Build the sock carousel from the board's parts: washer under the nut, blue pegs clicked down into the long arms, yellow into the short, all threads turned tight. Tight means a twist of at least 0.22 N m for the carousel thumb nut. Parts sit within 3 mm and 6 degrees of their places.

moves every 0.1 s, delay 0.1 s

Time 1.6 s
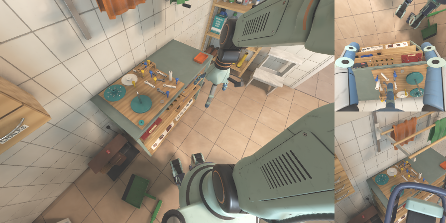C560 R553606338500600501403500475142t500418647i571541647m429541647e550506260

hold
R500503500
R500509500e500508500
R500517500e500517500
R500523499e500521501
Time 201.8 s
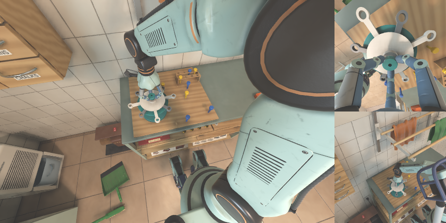C560 R484609334500600501584500554029t500478646i520511646m481513646e537512275

R500500500500558501500
R500500500500557500500
R500500500500557500500
R500500500499554501500
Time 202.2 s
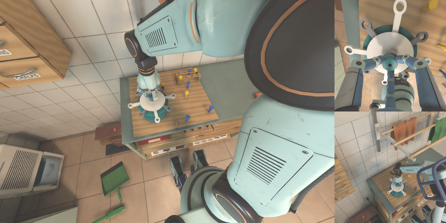C560 R484609334499600501596501471029t500478646i520511646m481513646e537512274

R500500501499534501500
R500499501500511500500
Ri489493495m511489494
hold
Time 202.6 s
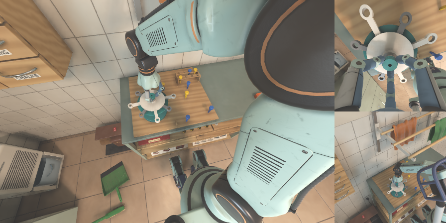C560 R484609334499600501576502435029t500478646i519511646m481513646e537512275

R500500500500499500500t500507497i492494496m509491495
R500500500500496500500t500503499i497498499m503497499
R499500500500491499500t500499500i501501500m499501500
R499500500500483499500t500497500i503502500m498502500
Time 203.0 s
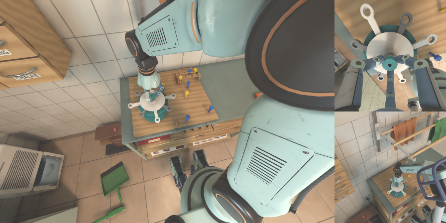C560 R484609334499600501580501440031t500477646i520512646m480513647e537512275

R499500500500474500500t500496500i504502500m497503500
R500500500500461500500
R501500500501449500500
R500500500501444500500t500499500m498500500
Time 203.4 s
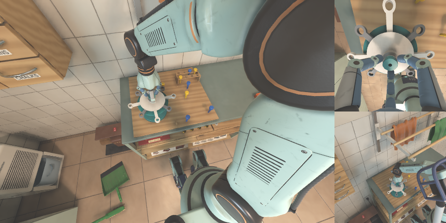C560 R484609334499600501600501492039t500473646i523514646m477515647e537512274

R500500500500442500500i501500500
R500500500500443499500t500499500m499499500
R500500500500442499500
R500500500500443500500
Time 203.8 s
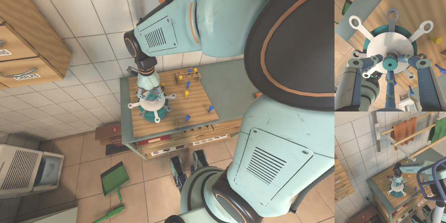C560 R484609334500600501569499572040t500472646i524514646m476514647e537512275

R500500500500443500500
R500500500500443500500
R500500500500442500500
R500500500500442500500
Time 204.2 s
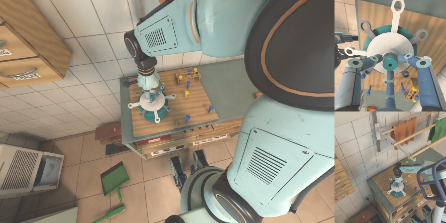C560 R484609334499600501489499599040t500472646i524514646m476514647e537512274

R500500500500443499500
R500500500501443499500
R500500500500442500500
R500500500500442500500
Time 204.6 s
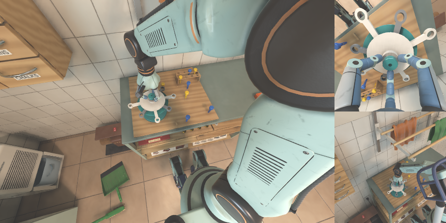C560 R484609334499600501416498555040t500472646i524514646m476514647e537512274

R500500501500444500500
R500500500500444499500
R500500500501443499500
R500500500501442500500
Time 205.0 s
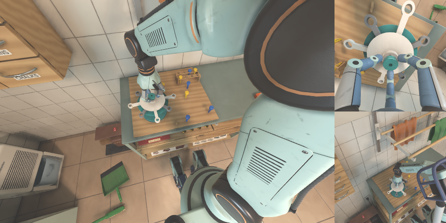C560 R484609334499600501404500473040t500472646i524514646m476514647e537512274

R500500500500442500500
R500500500500443499500
R500500500500442499500
R500500500500443500500
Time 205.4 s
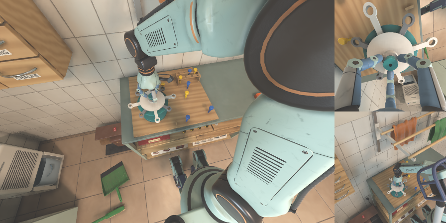C560 R484609334499600501461501408040t500472646i524514646m476514647e537512275

R500500500500444500500
R500500500501443500500
R500500500501447500500
R500500500500467500500
